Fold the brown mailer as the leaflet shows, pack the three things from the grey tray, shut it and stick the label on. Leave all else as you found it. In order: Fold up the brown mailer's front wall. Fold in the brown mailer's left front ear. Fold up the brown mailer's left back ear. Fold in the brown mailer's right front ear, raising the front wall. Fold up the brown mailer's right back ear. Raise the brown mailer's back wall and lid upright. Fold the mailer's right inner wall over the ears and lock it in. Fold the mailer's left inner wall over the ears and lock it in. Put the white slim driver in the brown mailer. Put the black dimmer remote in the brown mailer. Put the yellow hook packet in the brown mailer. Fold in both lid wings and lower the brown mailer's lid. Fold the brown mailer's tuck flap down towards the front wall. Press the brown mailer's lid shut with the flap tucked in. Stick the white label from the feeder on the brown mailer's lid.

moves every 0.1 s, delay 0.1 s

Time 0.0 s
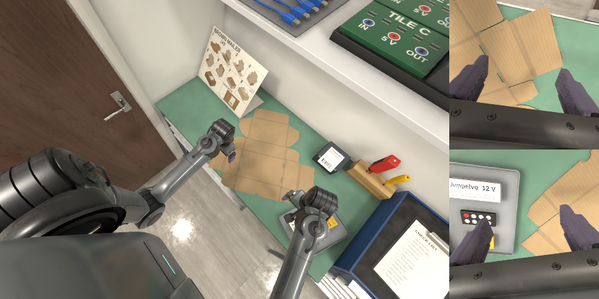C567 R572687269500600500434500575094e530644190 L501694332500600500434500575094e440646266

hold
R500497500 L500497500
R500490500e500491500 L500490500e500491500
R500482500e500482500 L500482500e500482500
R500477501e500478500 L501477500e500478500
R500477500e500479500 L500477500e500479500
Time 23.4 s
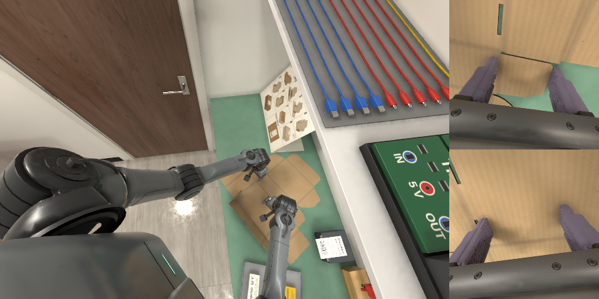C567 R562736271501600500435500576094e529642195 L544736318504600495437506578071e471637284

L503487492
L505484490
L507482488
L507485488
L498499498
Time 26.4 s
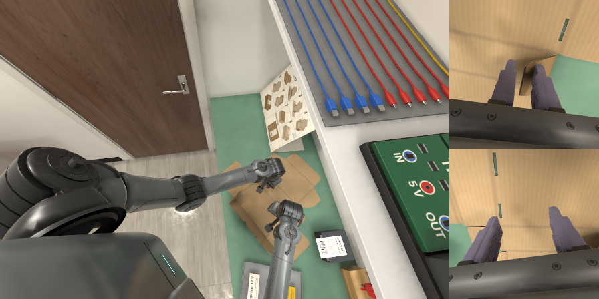C567 R562719264503600502419502559059e527645181 L555724303505600493437509578025e473638276

R487486468502465493500 L486481486507500499540
R486492468501465493481 L491497469509500498540
R483495469500465491500 L493513464509500495540
R481497469500466489481 L494526469508500494527
R479500470500466489500 L495539479506500495500
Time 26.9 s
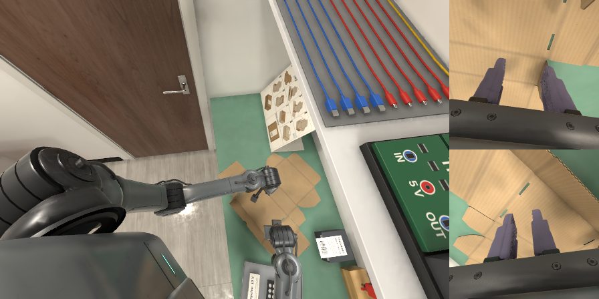C567 R554712247515598510401515497024e532643154 L549718294510599507437501578058e457644273

R480505469499467489490e561470474 L498544489504500495500
R484518469499472490500e551473488 L498532496
R489532470499477491500e532483498 L498516499
R498544482500485492500e510498508 L498509500
R505551497502494495500 L496509500
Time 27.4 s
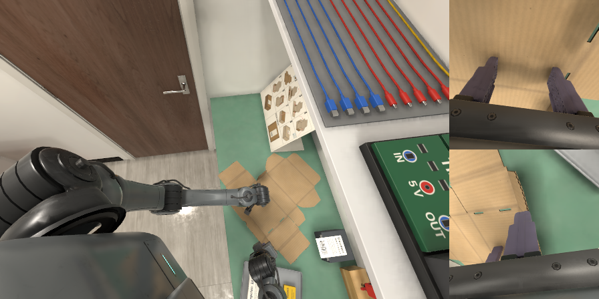C567 R544720230526594520423533445000e560630142 L547735288516598513437500578070e456644273

R507537505 L495510499
R508515509
hold
hold
R495498495 L499504500499496501500
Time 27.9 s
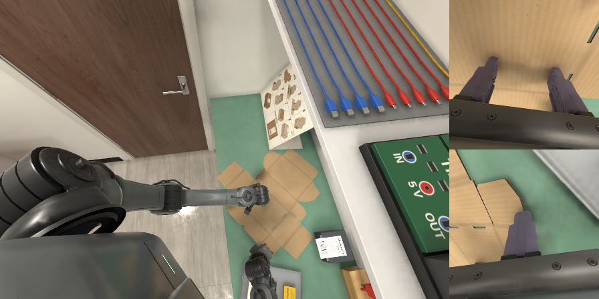C567 R546735230529593524428537441000e557633147 L547736289517598514437500577070e456644273

R488496489 L501499503497492502500
R482497483 L498498501489494506500
R483499483 L494499496481499509500
R490500490 L495502495486501507500
L496505496495500503500
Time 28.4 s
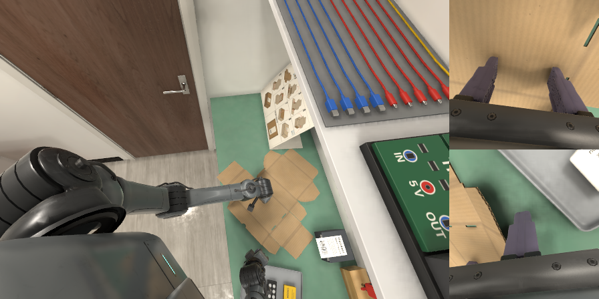C567 R541733225529593523428537442000e557633145 L546735289510599503431504572070e461643270

L491504497
R499501499 L484504496
L479505496499500500500
L480504498501500499500
R499500499 L492502503511499495500
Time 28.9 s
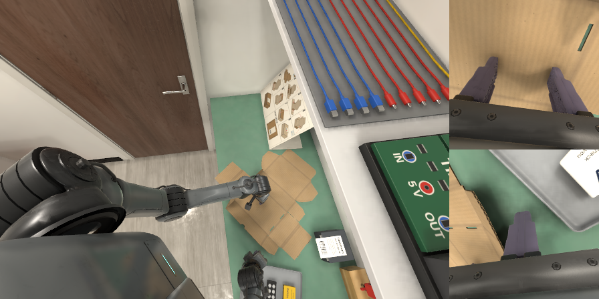C567 R539733223529593524428537442000e557633144 L541735288506600495431508572070e458644269

L505501507519499491500
L505504506514499493500
L500509502
L497510500501500499500
L497510500
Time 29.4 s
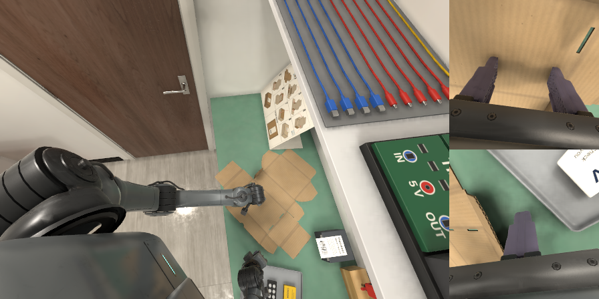C567 R539733223529593523428537442000e557633144 L541736289515598514431500572070e451645272

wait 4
R499500499
hold
hold
hold
R498499516499496500500
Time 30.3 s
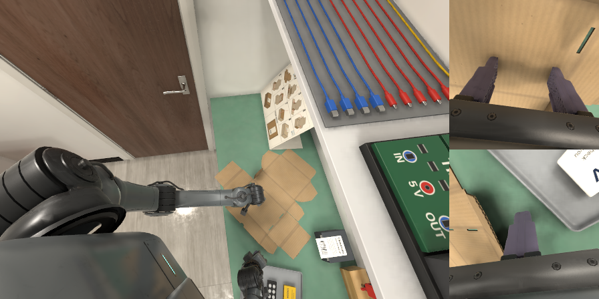C567 R539733223529593523428537442000e557633144 L541736289515598514431500572070e450645272

R498498533498492502500
R505495538495494506500
R514492531491498510500
R518490525489500511500
R520491521490500511500
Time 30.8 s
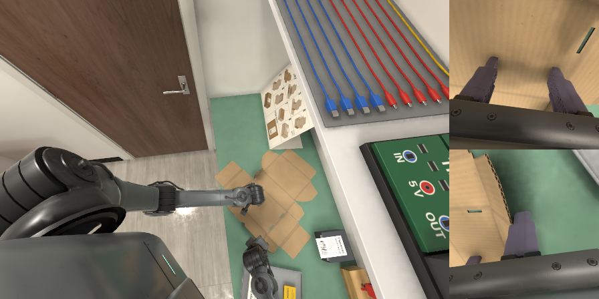C567 R540732236521596520431529434000e553637150 L541736289515598514431500572070e451645272

R516498517493500509500 L497510499500500500500
R507504507
R499512492502500497500
R495518479508500491500
R500524469511501488500
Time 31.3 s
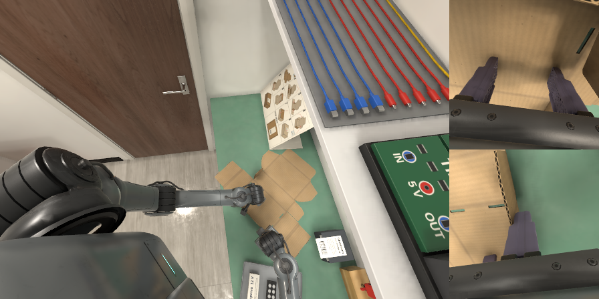C567 R547727243511599512428516432000e546640154 L541736289515598514431500572070e450645272

R512526467511501486500
R522519477506501490500 L496510500
R497498504501500500510 L502500499
R496498502501500500505
R496500501500500501500 L502500499500500499500
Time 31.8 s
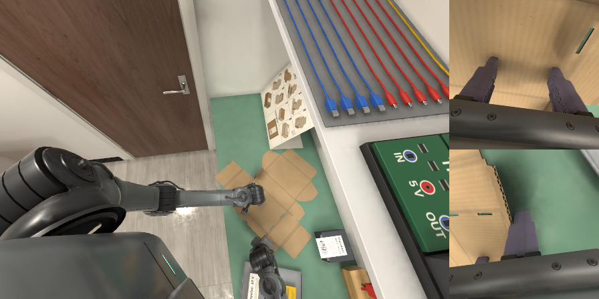C567 R544730237520596521431529434000e555635148 L541735289515598514431500572070e451645272

hold
hold
hold
R498501499 L501500501
R491501494500501498500 L508500506500501500500
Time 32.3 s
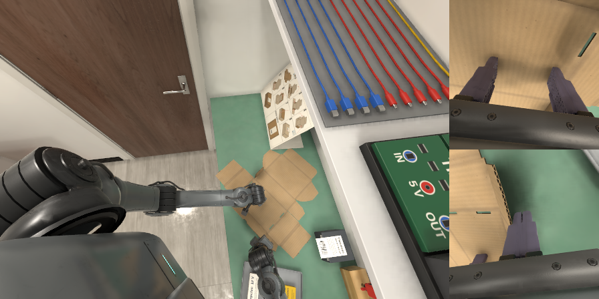C567 R543730237519596521430529434000e554635148 L542735289515598514431500572070e451645272

R484502490500502497500 L514500510500503500500
R486509494501502496500 L508505507
R492515500503501496500 L499510501
R496512501 L496510499
hold
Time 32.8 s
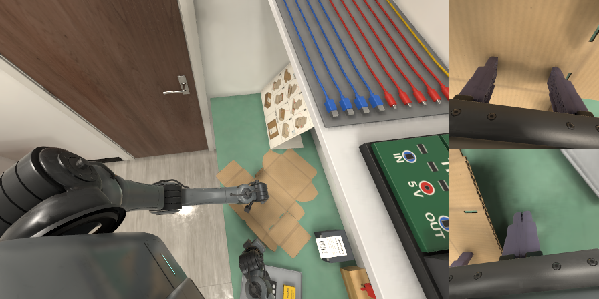C567 R538734235525594523430534437000e555636151 L546736292516598514433500574070e456644273

hold
hold
R521500497501500499500
R542500495502500498500
R546499496503499499500
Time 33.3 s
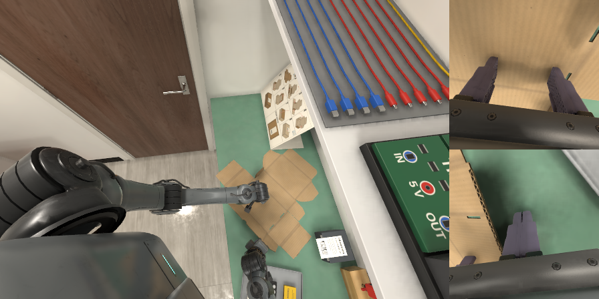C567 R544735234527593524431536437000e556635150 L546736292516598514433500574070e456644273

R536499500504498502500
R532499506505498504500
R527499513505497506500
R520499521502498507500
R514500526499499508500
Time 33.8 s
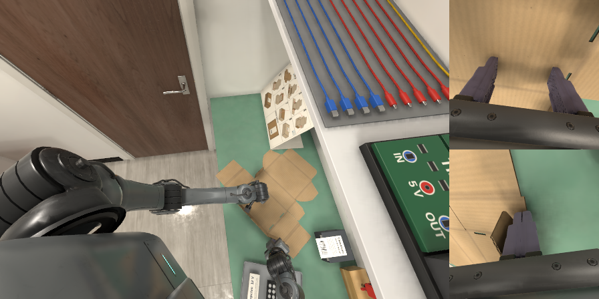C567 R562734237520593532431536437000e562631146 L546736292516598514433500574070e456644273

R504501532495499509500
R495502533491500511500
R486501530488500511500
R480501523486500509500
R475501516486500507500e488506547
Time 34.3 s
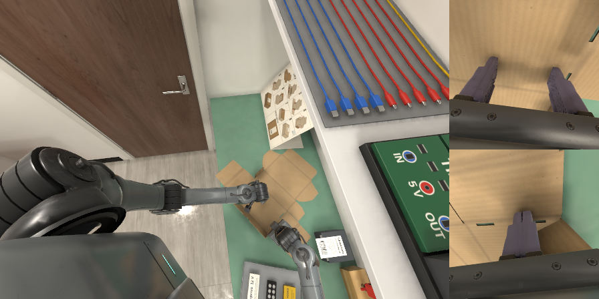C567 R561735253502598518427514433000e560636165 L546736292516598514433500574070e455644273

R471501510487500504500
R475501503490501500500
R480501498493500497500
R486501496
R493499499499502500500
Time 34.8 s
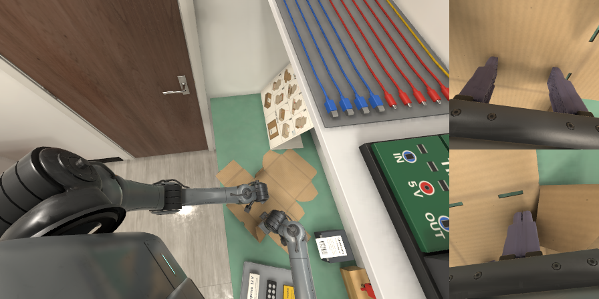C567 R550736256500600500426500432000e554638182 L546736292516598514433500574070e456644273

R513495507500515500500
R533491515500528500508
R542490515500534500500
R539492512500536500525
R532495506499535500500
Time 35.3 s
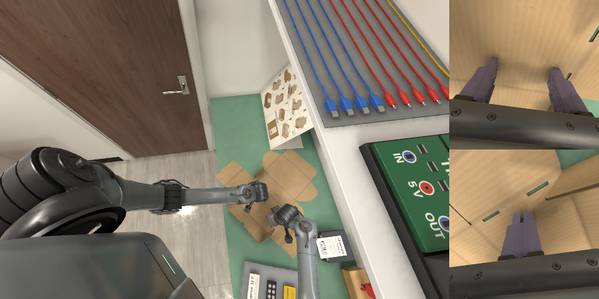C567 R563732262500600500405500469009e552639186 L546736292516598514433500574070e456644273

R527497504500533500528
R525498502500532499500
R524499501500531499524
R523500501500531500500
R524501502501532501511
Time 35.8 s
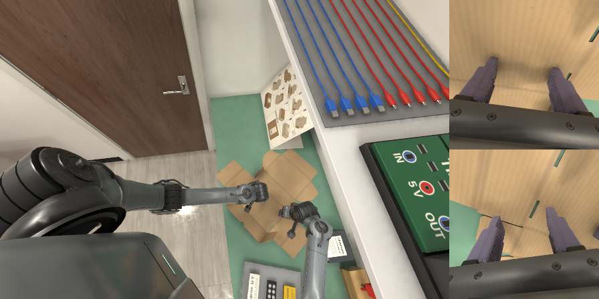C567 R579731264500600500405500532063e551638190 L546736292516598514433500574070e456644273

R529507504503534503500
R530514505504532505500
R518514504503519504500
R505510502501506501500
R499506500
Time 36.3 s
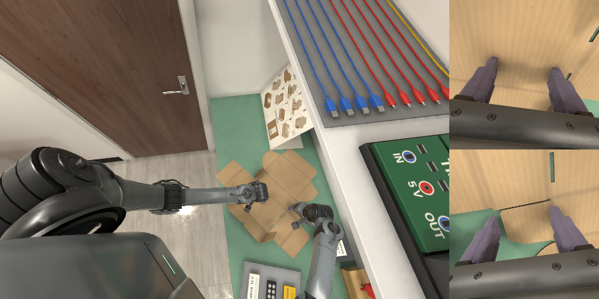C567 R591736266494600506433492574069e554634199 L546736292516598514433500574070e455644273

hold
hold
R497501502
R495502504
R494502505
